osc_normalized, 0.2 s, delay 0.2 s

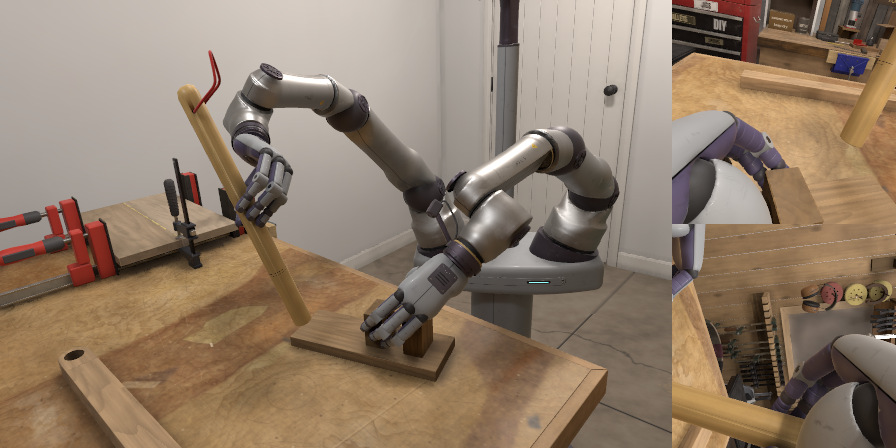R 704 -409 253, 75 -16 -64, 41 87 27, 22, tips 16 34 136, 24 73 138, 6 71 137, -13 68 134. L 652 -230 57, -18 -67 -72, -97 26 0, 47, tips 17 -21 137, 25 -84 138, 5 -84 138, -15 -82 134. Camera 1360 -89 488, -90 -26 -34, -24 97 -8

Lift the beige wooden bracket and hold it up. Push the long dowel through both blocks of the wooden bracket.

[-0.086, -0.065, 0.007, 0.170, 0.077, -0.122, 0.86, 0.000, 0.000, 0.000, 0.000, 0.000, 0.000, 0.000, 0.000, 0.000, 0.000, 0.000, 0.000, 0.000, 0.000, 0.038, 0.000, 0.000, 0.000, 0.40, 0.000, 0.000, 0.000, 0.000, 0.000, 0.000, 0.000, 0.000, 0.000, 0.000, 0.000, 0.000]
